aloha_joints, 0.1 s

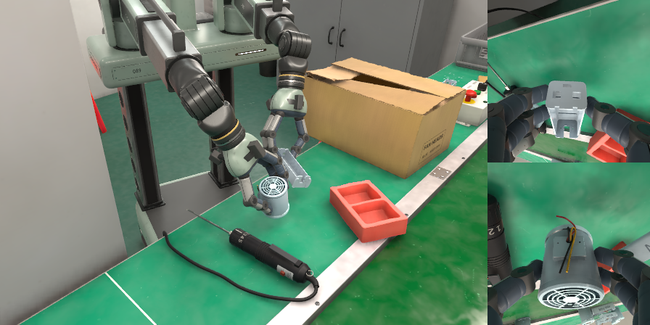R joints 3 83 182 30 -72 -134, 705 -87 86, 24 46 -85, -60 76 24, 48, tips 0 -33 145, 12 33 146, -12 32 146. L joints -11 82 35 16 -56 -84, 591 9 95, 40 -31 -86, 4 95 -32, 30, tips 0 22 145, 12 -25 146, -12 -25 146. Torso joints 607. Camera 1266 -422 575, -76 37 -53, 44 90 -1
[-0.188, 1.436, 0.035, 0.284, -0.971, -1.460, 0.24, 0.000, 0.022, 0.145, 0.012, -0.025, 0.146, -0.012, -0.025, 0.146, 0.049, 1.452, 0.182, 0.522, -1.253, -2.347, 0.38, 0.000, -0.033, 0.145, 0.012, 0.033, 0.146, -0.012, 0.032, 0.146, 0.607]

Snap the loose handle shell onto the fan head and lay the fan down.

[-0.133, 1.466, 0.040, 0.463, -1.058, -1.368, 0.12, 0.000, -0.002, 0.136, 0.012, -0.007, 0.140, -0.012, -0.005, 0.140, 0.076, 1.443, 0.202, 0.638, -1.343, -2.096, 0.27, 0.000, 0.002, 0.132, 0.012, 0.004, 0.138, -0.012, 0.004, 0.138, 0.607]
